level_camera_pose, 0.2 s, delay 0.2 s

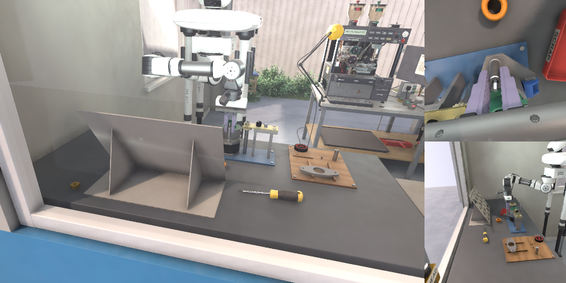R 83 382 927, 0 100 0, -98 0 19, 15. Base. Camera 517, 2 43 90, 100 -4 0
R521596482500600500402500519015 B500500500

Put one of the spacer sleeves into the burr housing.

R521596482500600500402500519030
